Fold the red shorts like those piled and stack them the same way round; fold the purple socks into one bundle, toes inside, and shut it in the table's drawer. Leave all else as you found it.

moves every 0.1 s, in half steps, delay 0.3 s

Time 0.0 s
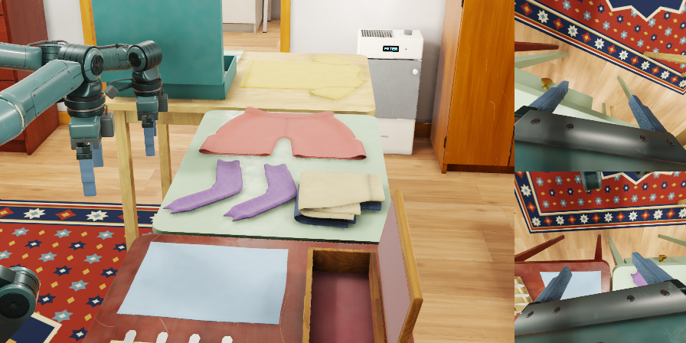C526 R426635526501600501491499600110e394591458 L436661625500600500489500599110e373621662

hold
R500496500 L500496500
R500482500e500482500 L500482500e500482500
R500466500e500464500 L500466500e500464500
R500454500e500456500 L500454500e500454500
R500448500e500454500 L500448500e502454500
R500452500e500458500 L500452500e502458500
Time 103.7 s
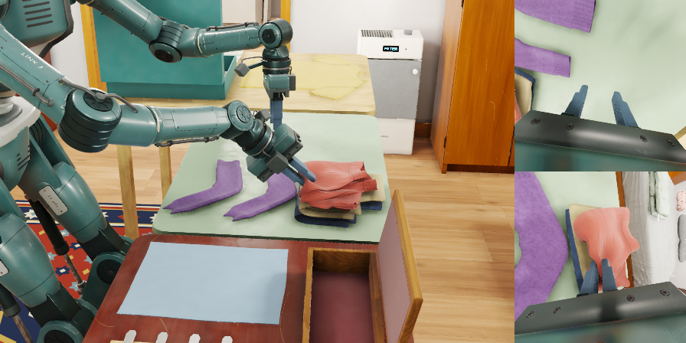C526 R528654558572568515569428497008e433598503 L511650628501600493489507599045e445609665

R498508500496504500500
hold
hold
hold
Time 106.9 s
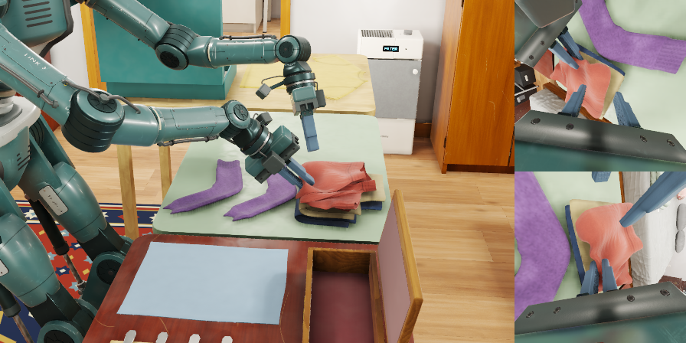C526 R527655559573569506569428496008e433600508 L531647582520588458501543590051e453605640

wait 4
L502502502
hold
hold
hold
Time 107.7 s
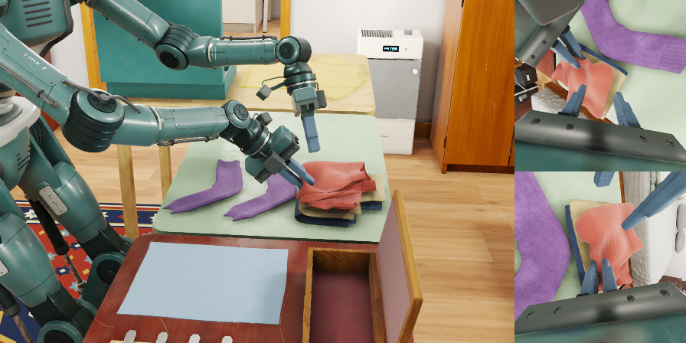C526 R527655559573569506569428496008e433600508 L531647582520588457501544590051e453605639

hold
L500500502498504500500
L500502504494506500497
L501504508486510499500
L499508510480514500500
L499512508478518500500
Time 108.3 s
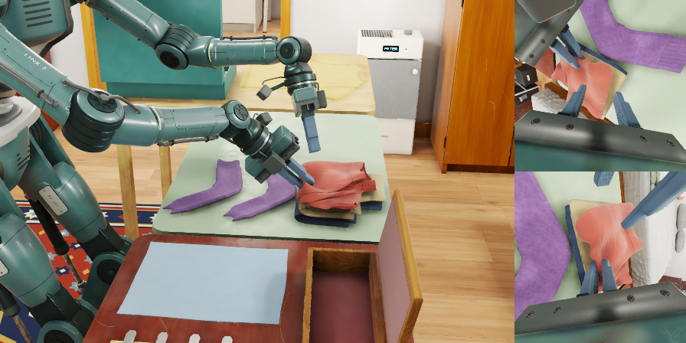C526 R527655559573569506569428496008e433600508 L531647582520588456502544590051e453605639

L500514504476520498500
L500518500480516498500
L498520496486510499497
L497522492494504500497
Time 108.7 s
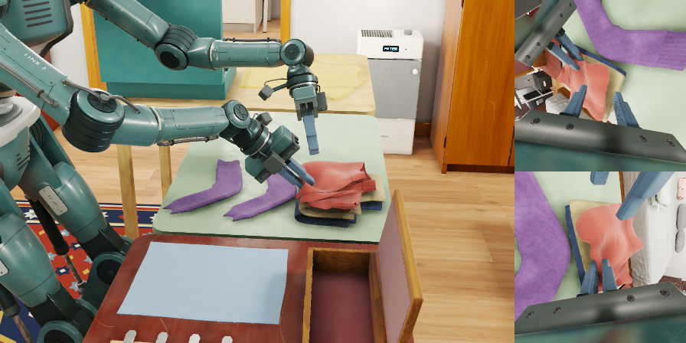C526 R527655559573569506569428496008e433600508 L531648584515581443511556582048e453606641

L499522492498502500497
L501516492
L502510494
L500506496
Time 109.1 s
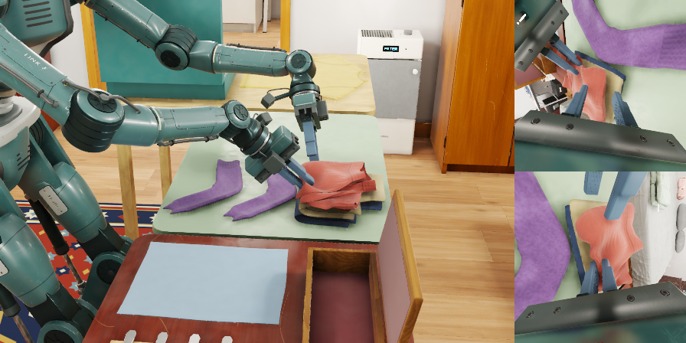C526 R527655559573569506569428496008e433600508 L531653583511574434518564575045e453606640

hold
hold
hold
R500504500
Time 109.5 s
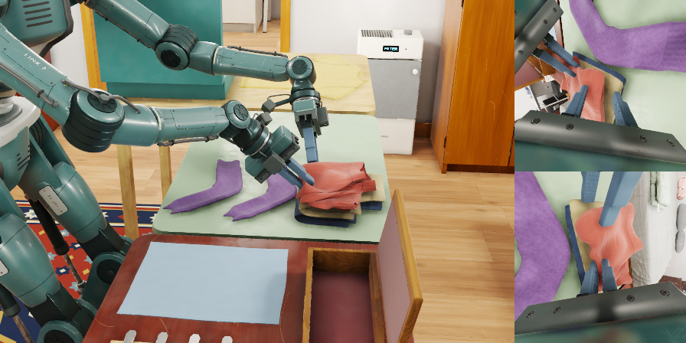C526 R527655559573569506569428496008e433600508 L531655582510574433519564574045e453605639

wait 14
L500502496500500500495
L499504492500500500488
L499506488
L497504488500500500493
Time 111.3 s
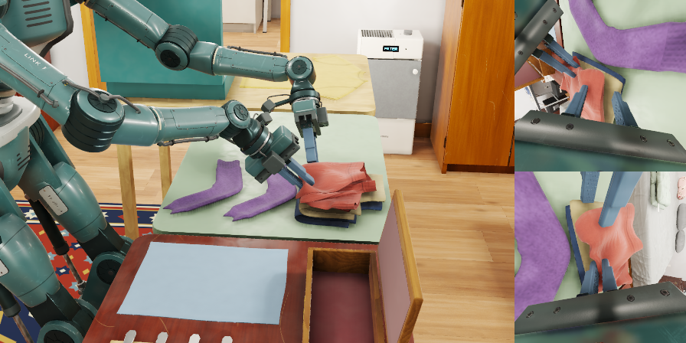C526 R527656559572569506569428496008e433600508 L530655582510574433518564574044e453605639

L497504488
L497506488500500500493
L499506488
L497506488500500500492
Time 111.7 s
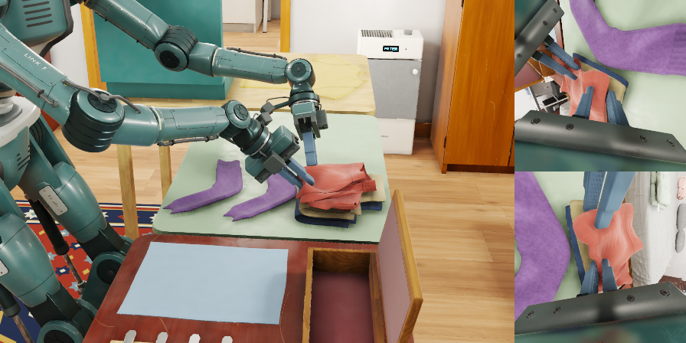C526 R527656559572569506569428496008e433600508 L530656579510574433518564574026e453606637

L497506490
L497508490500500500494
L500506494500500500494
L500506500
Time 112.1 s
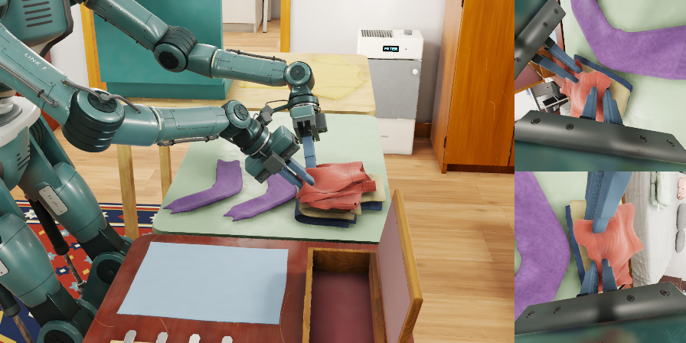C526 R527656559572569506569428496008e433600508 L529657577510574433519564574012e453606636

hold
hold
hold
R500500500 L500500500502500502500
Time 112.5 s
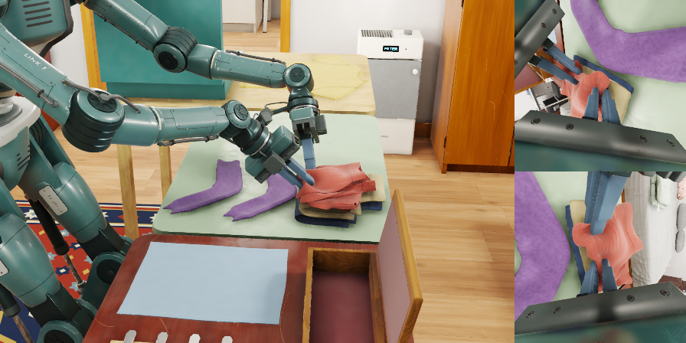C526 R527655559572569506569428496008e433600508 L529658576511574433519564574008e453606635

R500496500502500502500 L500496502
R502488500502498504500 L502488504
R502480502502498504500 L502480506
R504472502502498504500 L505472508
R506470502504496502500 L507472509
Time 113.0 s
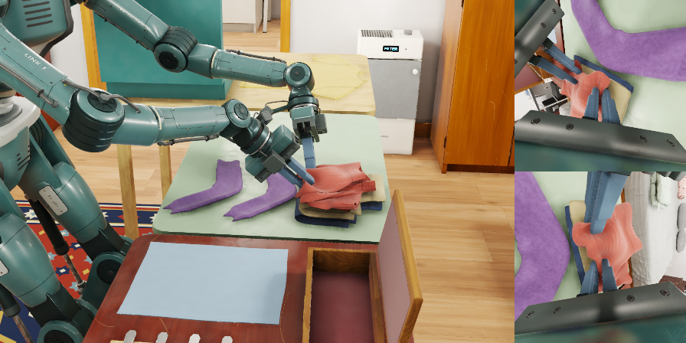C526 R527655559572569506569428495008e433600507 L529657577510574434518564575008e453606635

R508468501504496502500 L509470507498500500500
R508470501504496504500 L508470505
R508472501 L508470503496498500500
R512470499502498502500 L510470503492498503500
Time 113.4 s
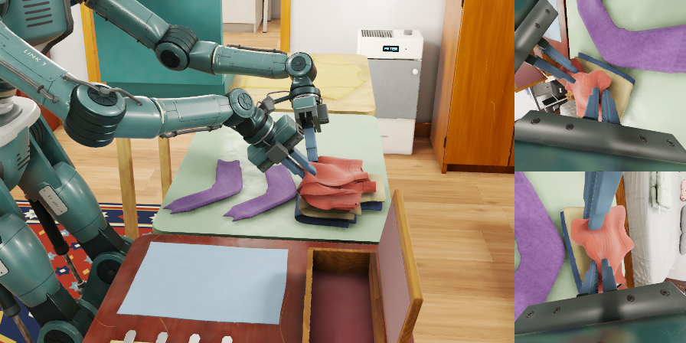C526 R528649559570571510571430495008e434597506 L530651578510574434518564575007e453605637

R514472499502498502500 L512472505490498503500
R516472499502498502500 L516470503490498503500
R516472501502498502500 L516472503492496503500
R516472501502498502500 L518470501492496503500
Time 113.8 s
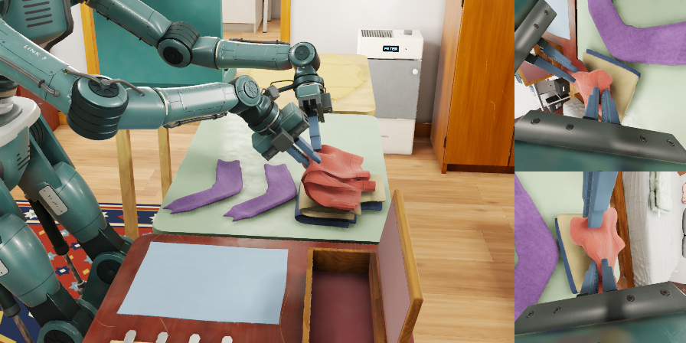C526 R531642559568572513573432495008e436592504 L533644579510571430516568571007e455603638

R516476501502498502500 L516476501492498503500
R514480501502498502500 L516480499494500502500
R512486499 L512486499496498500500
R508492499 L508490499
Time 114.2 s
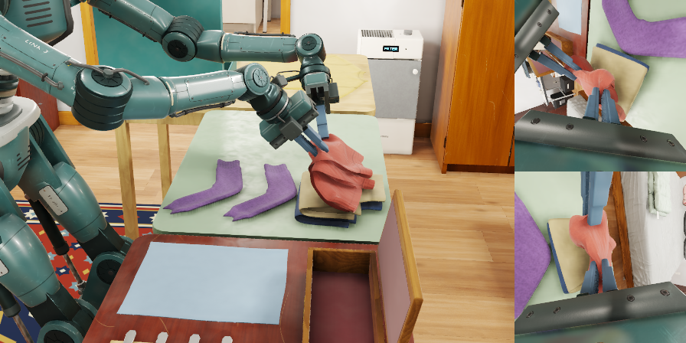C526 R534636559567573515574433495008e438589505 L536638580510567427513572568007e457600638

R504496500 L502498502
hold
L500500500
hold
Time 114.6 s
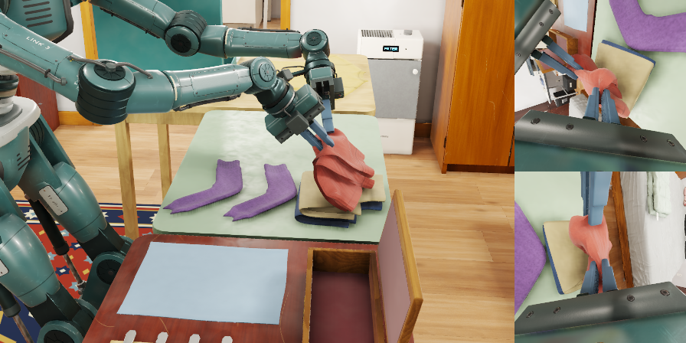C526 R536634559566573516574433495008e439587506 L538636580511565425513574566007e459596637

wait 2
R500498500 L502496500498500500500
R504492498500500498500 L506492502498498500500
R510484497 L510484501498494498500
R512480495498502496500 L516476503498492496500
R512478495496502496500 L518474503496492496500
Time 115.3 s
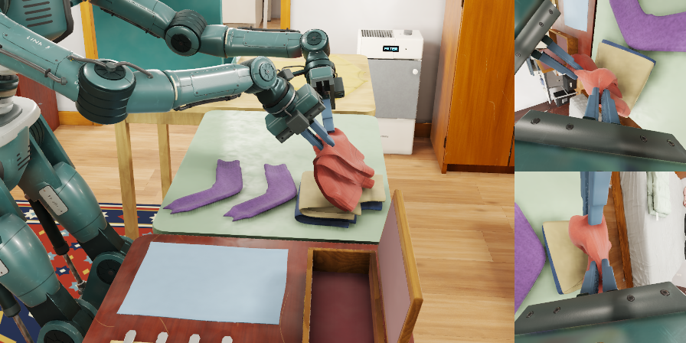C526 R536634559567573516574433495008e439587506 L539636580511565425513574566007e459596637

R512478497496502496500 L518474503496492496500
R512482497 L512482503496492496500
R508490497500502498500 L508488503
hold
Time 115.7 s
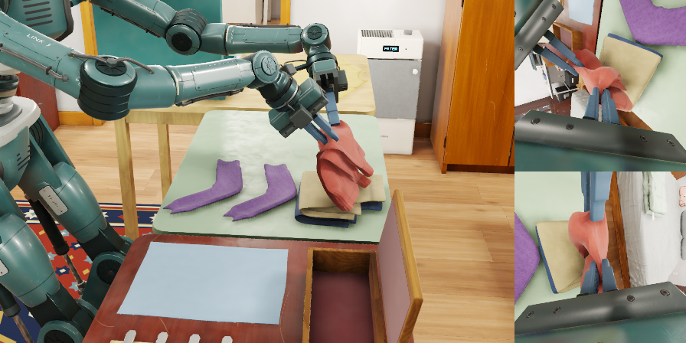C526 R539630558568572514573432495008e440585507 L542631580516563424511576565007e460596637

R500498498
hold
hold
hold
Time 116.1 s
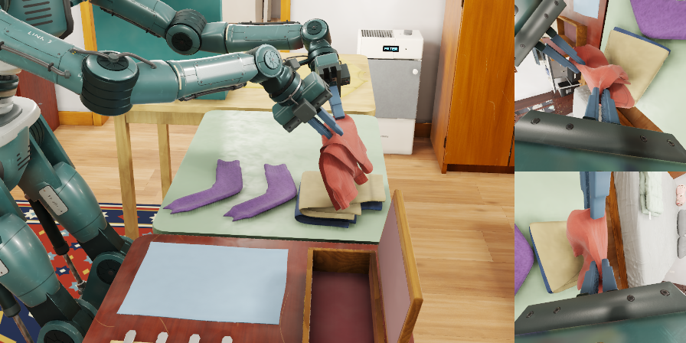C526 R540627558569571513572431495008e441584508 L544628580519561423510577563007e459596638

R500500500500498500500 L500496502502500500500
R500498502504496500500 L502490502504500500500
R500496504508494499500 L504480504506500502500
R500498506510490499500 L504474506510502501500
R501496508512488499500 L504472506512504501500
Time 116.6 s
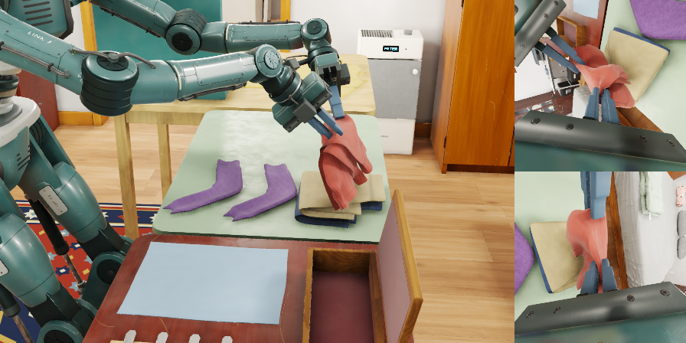C526 R540627558569571514572431496008e441584507 L544628580519562424510576564007e459596638

R500496506512488499500 L504474504510502499500
R500498504508492499500 L502480504508502499500
R498498502506496500500 L502486504
hold
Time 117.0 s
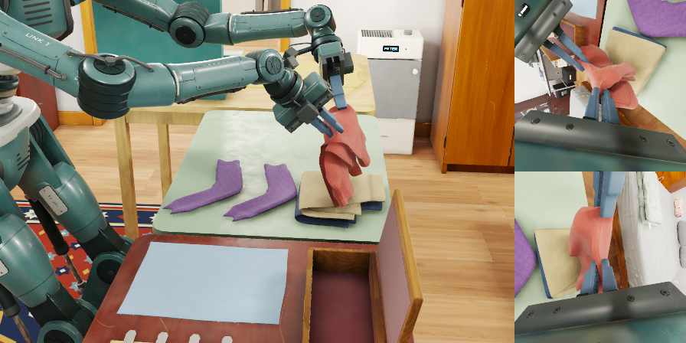C526 R540626560568569525572430495008e440585506 L545622581517567428511572569006e462592637

hold
R500502498
hold
hold
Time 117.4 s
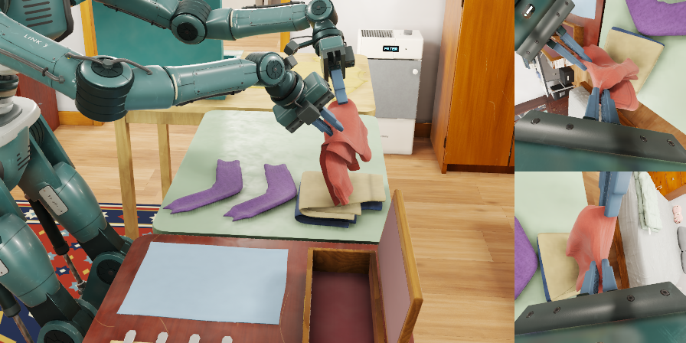C526 R540626560568567530572430495008e439585504 L545620582517569430511570571006e463589637

hold
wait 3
R504498498 L506496500500498498500
R510494497498500498500 L510492499500496496500
R518490497500500494500 L520488498499492492500
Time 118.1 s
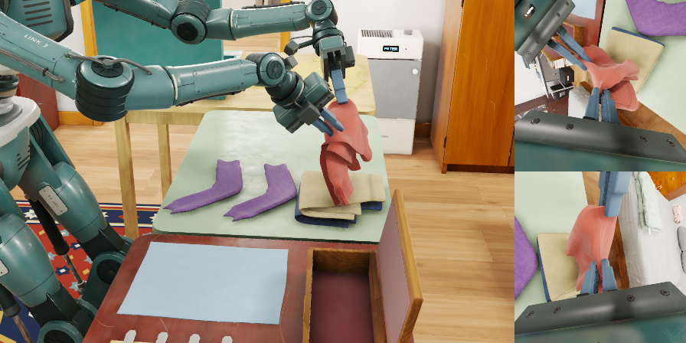C526 R540626560568567530572430495008e439585504 L545620581517569430511570571006e463589637

R526488496499500490500 L528488498499488488500
R534486495499500488500 L534488497499486486500
R540488493497500486500 L538490497497484484500
R542492493499500486500 L542494497497484484500
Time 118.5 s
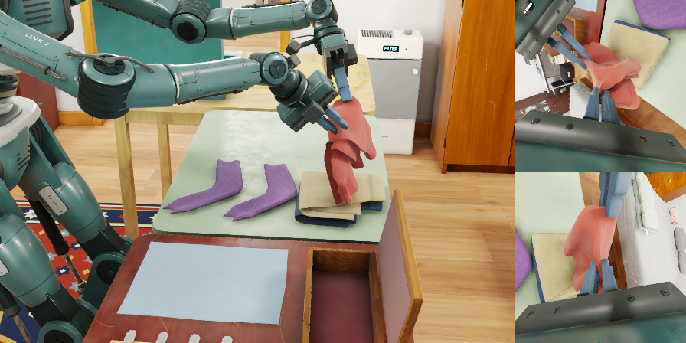C526 R543624560570565530570428495008e440585506 L548619581523568430511569571006e463589637

R542498493499500486500 L542500495497484484500
R540500495499502486500 L538502495497484484500
R534502495499502488500 L532506497499486486500
R524502496499500492500 L522504498499490490500
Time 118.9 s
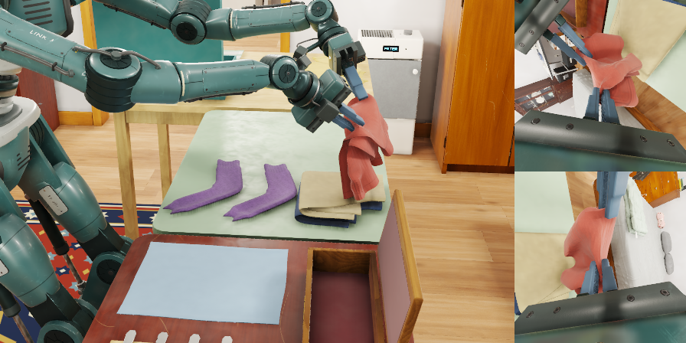C526 R552623559575559530562422496008e442584510 L556617580538563432511569571006e463589636

R514502497498500494500 L512502499
R506502498 L506502500500498498500
R502502500
R500500500
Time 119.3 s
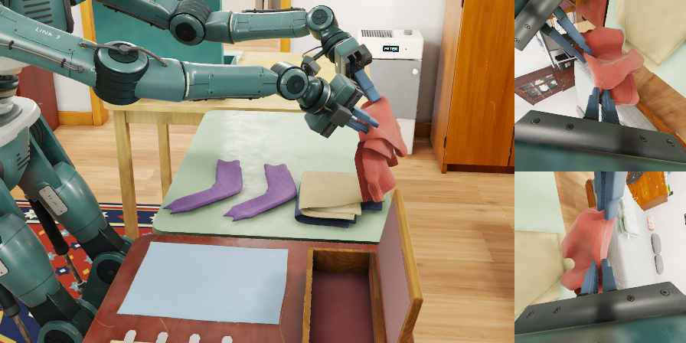C526 R558623558579553529557418496008e443583518 L562618579549559435511569571006e463589633

hold
hold
hold
hold
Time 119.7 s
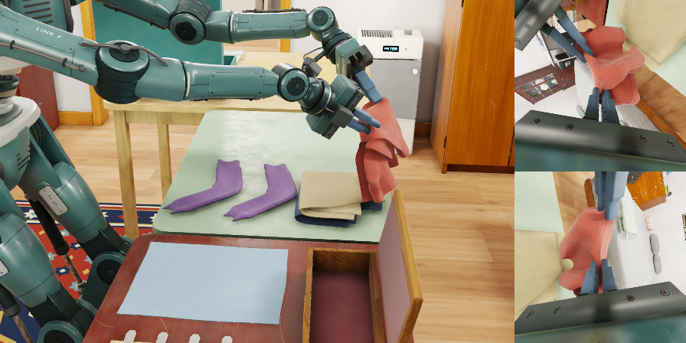C526 R558623558580553529556417496008e444583519 L563618579549559435511569571006e463588633

hold
hold
hold
hold
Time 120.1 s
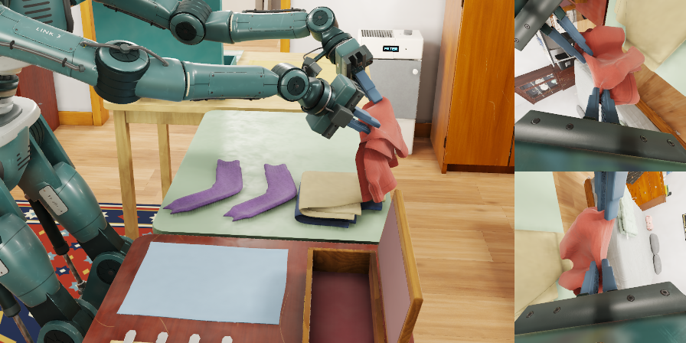C526 R558623558580553529556417496008e444583519 L563618579549559435511569571006e463588633

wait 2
R500500498498502502500 L500498500
R500500494496504506500 L498498496
R495500488493508511500 L497498490
R493498485491514515500 L495498486500502502500
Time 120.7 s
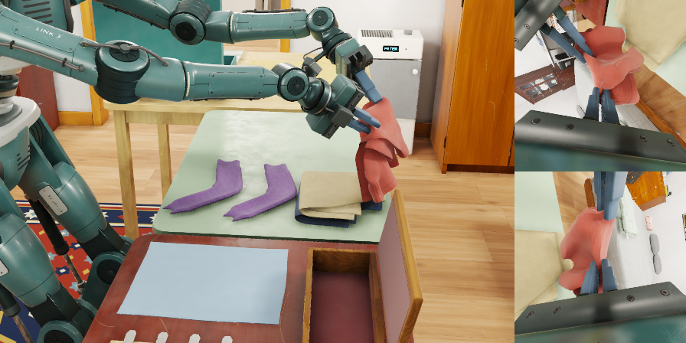C526 R558623558580553528556417496008e444583519 L563618579549559435511569571006e463589633

R494496480489516517500 L495496486
R495498482489514517500 L495496488500502502500
R495500484491512513500 L497498490500502502500
R495500490493508509500 L500498494500502502490
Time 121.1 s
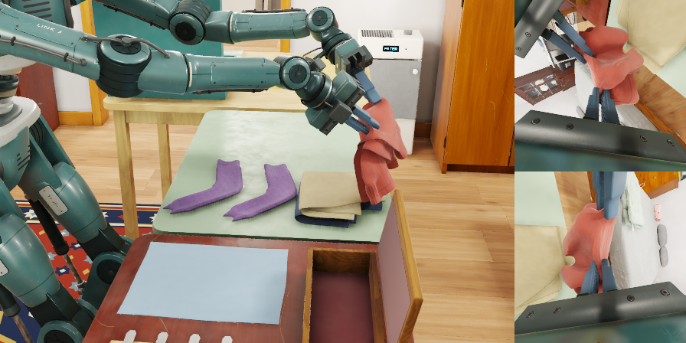C526 R557623555577561520563422496008e444581520 L562618577548559435511569571006e463588632

L500496498
hold
R500500498
hold
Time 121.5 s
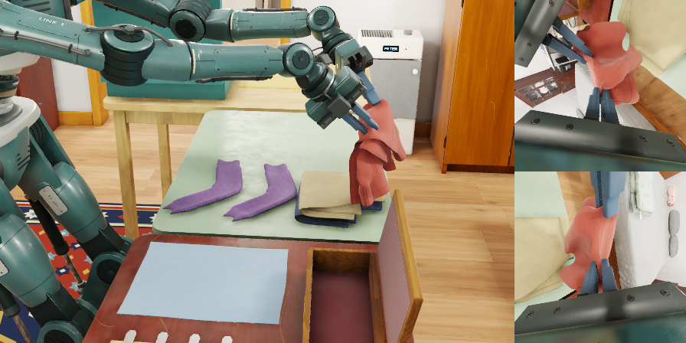C526 R556623553572568511569428496008e446577523 L561618575546560434511570571005e463587630

hold
hold
hold
hold
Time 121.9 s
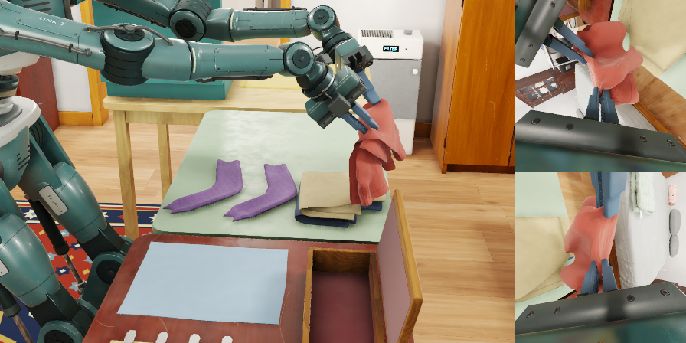C526 R556623553572568511569428496008e446577523 L561618575546560434511570571005e463586630

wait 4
R498504498500500502500 L498502502
R496508500502498502500 L496506504500500500500
R492514503 L492512507502502504500
R490518503504496500500 L489514507502506506500
R486522505504496500500 L485518509500508506500
R483522509504496500500 L481520512501508508500
R479522512504496500500 L477518514501508508500
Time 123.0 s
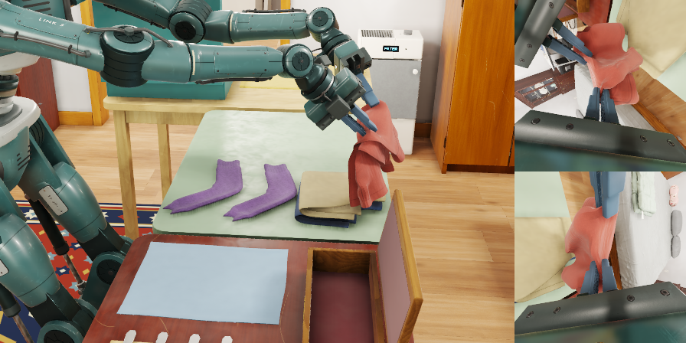C526 R555624553572569512570428495008e446578522 L560619575545561434511569571005e463587631

R477520512504496500500 L475516514501508510500
R477520512504496500500 L475516516503508510500
R477518512 L477514516503508508500
R475520512502498500500 L475514514501508508500
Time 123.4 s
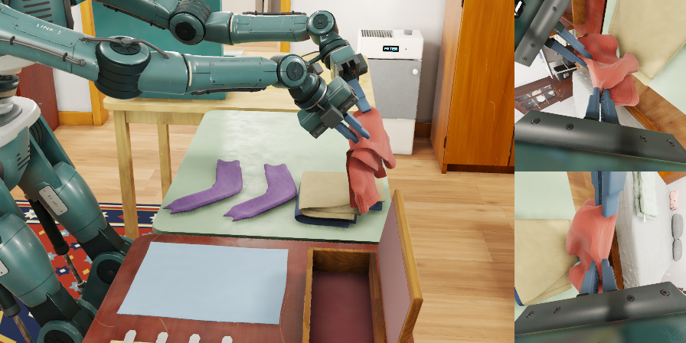C526 R551629556571568517570428495008e443582516 L555624577536564432511570571005e462590633

R475520512502498500500 L475514514500506506500
R479518510502498500500 L477514512500504504500
R483516507 L481512510500504504500e493514519
R486510505 L487506507500504504500
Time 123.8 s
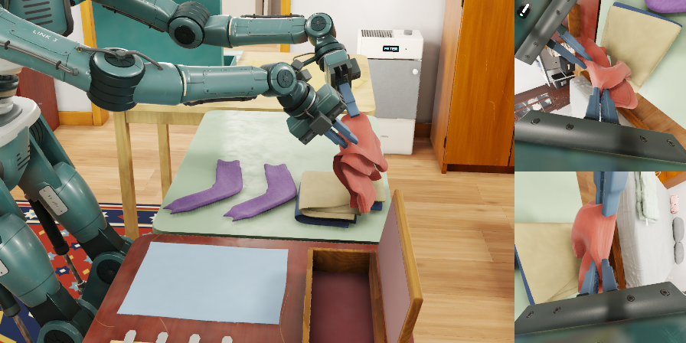C526 R547633558571567519569428495008e442585513 L550627580529566431511569571005e462591635

R492506503 L491504507
R496504500
hold
hold
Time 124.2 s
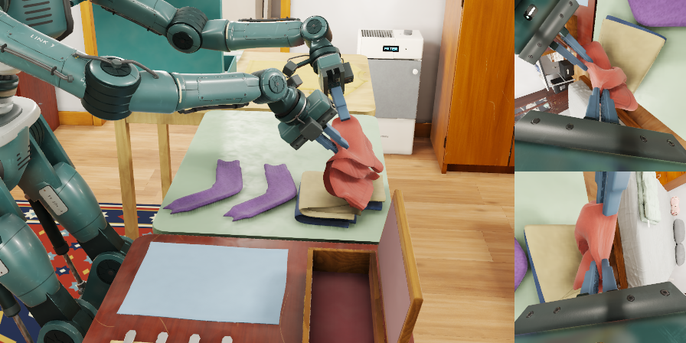C526 R543635560571567521569428495008e440587511 L546629582524567430511570571005e460595638

R500502498
hold
R500498498500498500500 L500494500
R498494498502498502500 L500488500500502502500
R498486498502498502500 L500480500
R498480500502498502500 L500472500502502504500
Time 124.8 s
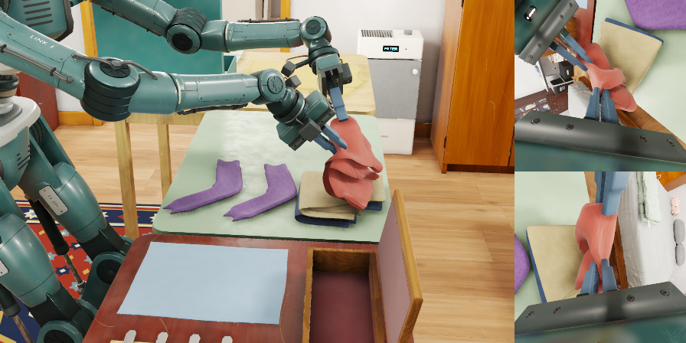C526 R543636560571567521569428495008e440588511 L546630582524567430511570571005e460595639

R496474500502498502500 L498466500502504504500
R496470498504496502500 L498462498500506504500
R496468498504496502500 L498462498500506506500
R496468500504496502500 L500460498500504506500
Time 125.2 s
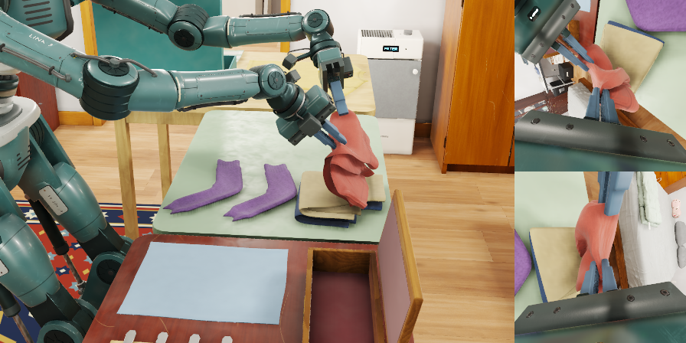C526 R542632561570567524570429495008e440587509 L545625582521569430511569571005e461593638

R496472500504496502500 L500464498500504504500
R496476498502496502500 L498468498500504502500
R498482498502498502500 L498476500500502502500
R498488500 L500484502
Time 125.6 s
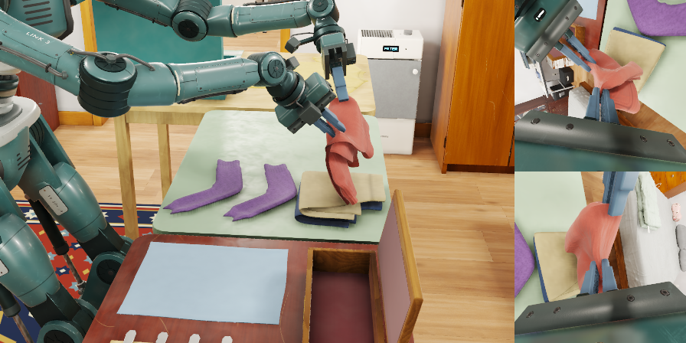C526 R541625561568567528571430495008e440584505 L545617581515569430511570571005e464586637

hold
hold
hold
hold
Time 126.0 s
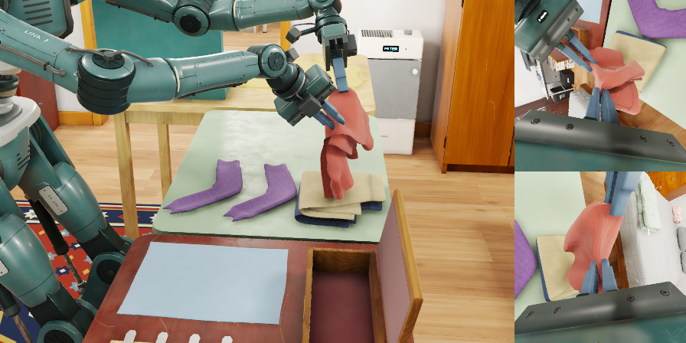C526 R541622561568567530572430495008e440582504 L545614581514570430511570571005e465585637

hold
hold
hold
hold
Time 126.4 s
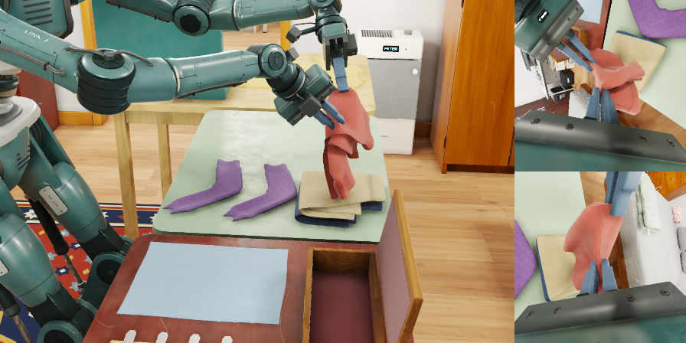C526 R541622561568567530572430495008e440582504 L545614581514570430511570571005e465584636

hold
hold
hold
hold
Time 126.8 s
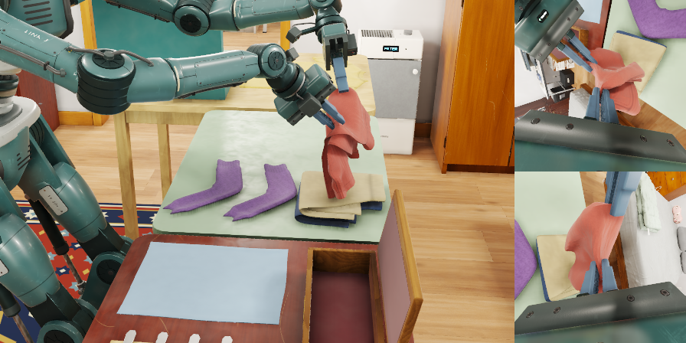C526 R541622561568567530572430495008e440582504 L545614581514570430511570571005e465584636

hold
hold
hold
hold
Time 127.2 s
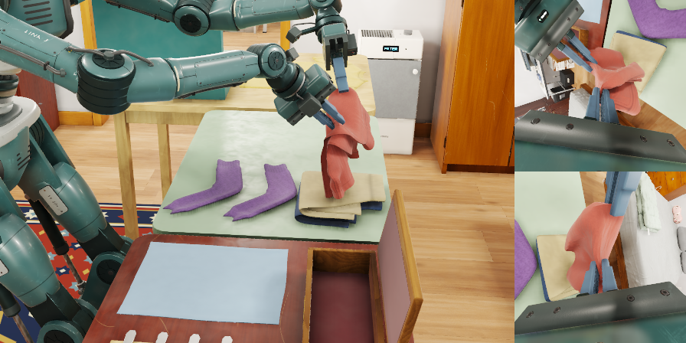C526 R541622561568567530572430495008e440582504 L545614581514570430511570571005e465584636

B502500500
B511500500
B525500500
B536500500
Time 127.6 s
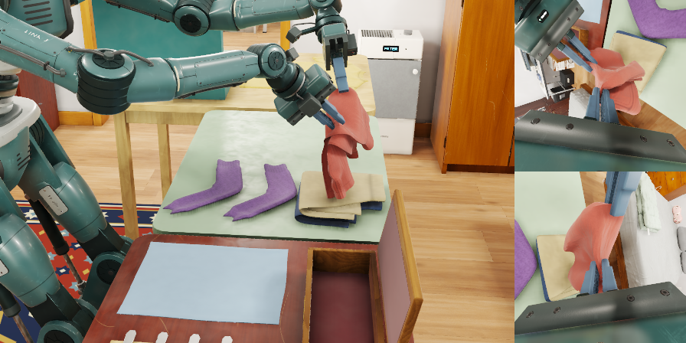C526 R541622561568567530572430495008e440582504 L545614581514570430511570571005e465584636

B537500500
B527500500
hold
hold
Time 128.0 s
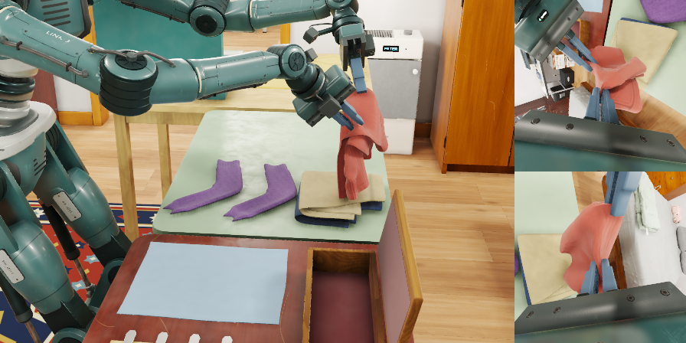C526 R552622559567568530572431495008e450582502 L556614579514570430511570571005e474584635

hold
hold
hold
hold
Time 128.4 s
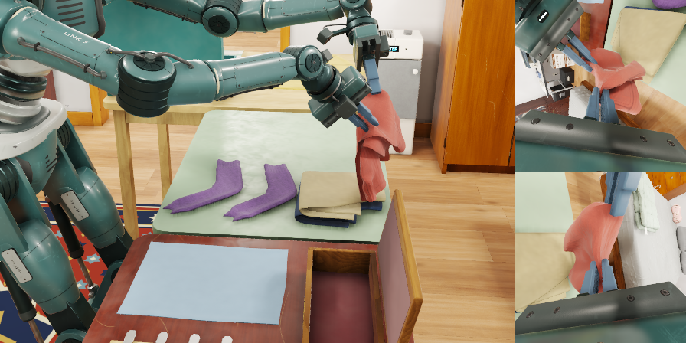C526 R557622558568567530572430495008e457582501 L560613578514570429511570571005e481584633

hold
R500500500 L500500500
hold
hold
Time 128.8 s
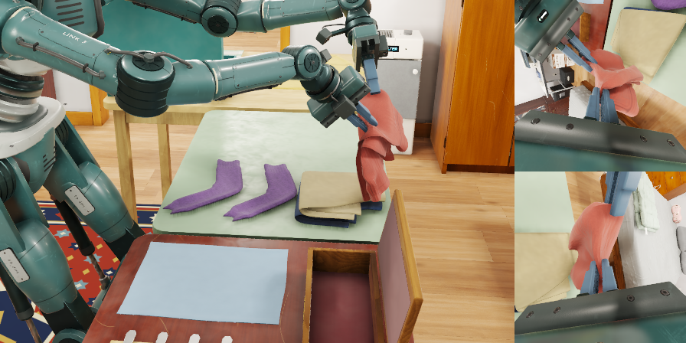C526 R556622558568567530572430495008e456582501 L560614578514570430511570571005e480584634

hold
hold
hold
hold
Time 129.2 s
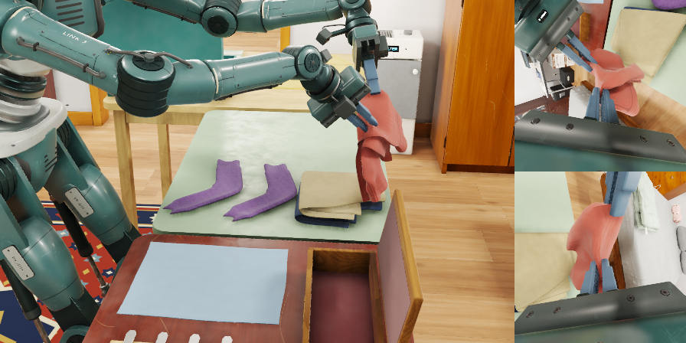C526 R557622558567568530572431495008e456582501 L560614578514570430511570571005e480585634

hold
hold
hold
hold
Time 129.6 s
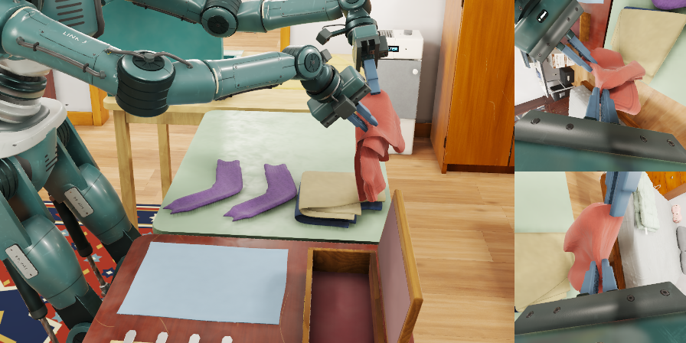C526 R557622558567568530572431495008e456582501 L561614578514570430511570571005e480585634

hold
hold
hold
hold
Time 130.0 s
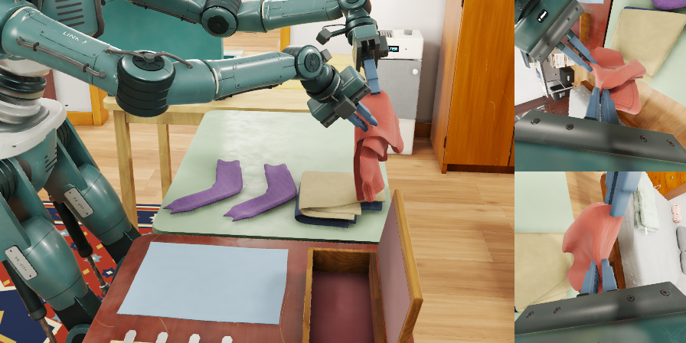C526 R557622558567568530572431495008e456582501 L561614578514570430511570571005e480585634

hold
hold
hold
hold
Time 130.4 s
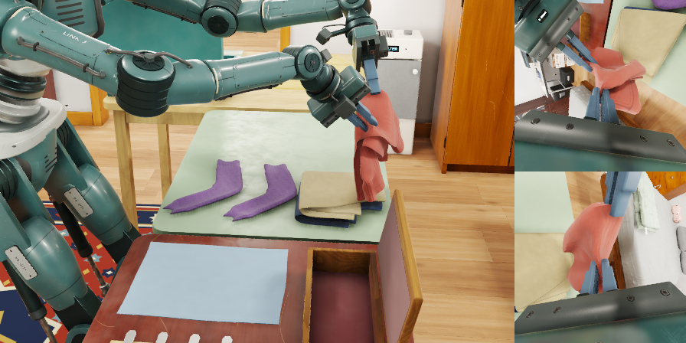C526 R557622558567568530572431495008e456582501 L561614578514570430511570571005e480585634

hold
hold
hold
hold
